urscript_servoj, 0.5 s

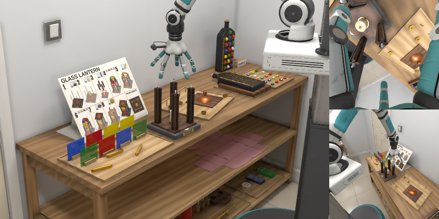R joints 12 41 106 -5 32 112, 567 -121 258, 1 -5 -100, -50 -87 4, 158, tips 0 -92 146, 108 -35 133, 52 72 147, -53 72 147, -104 -34 137. Torso joints 860. Base. Camera 100 2000 988, 22 -89 -39, -97 -24 1
servoj([0.2110, 0.7183, 1.8461, -0.0932, 0.5604, 1.9568])
rq_move(0)
set_thumb([0.000, -0.092, 0.146])
set_index([0.108, -0.035, 0.133])
set_middle([0.052, 0.072, 0.147])
set_ring([-0.053, 0.072, 0.147])
set_little([-0.104, -0.034, 0.137])
set_torso([0.860])
set_base([0.000, 0.000, 0.0000])

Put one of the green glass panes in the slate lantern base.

servoj([0.2104, 0.7014, 1.8487, -0.0912, 0.5747, 1.9550])
rq_move(40)
set_thumb([0.000, -0.073, 0.147])
set_index([0.112, -0.037, 0.129])
set_middle([0.043, 0.059, 0.147])
set_ring([-0.043, 0.059, 0.147])
set_little([-0.113, -0.037, 0.129])
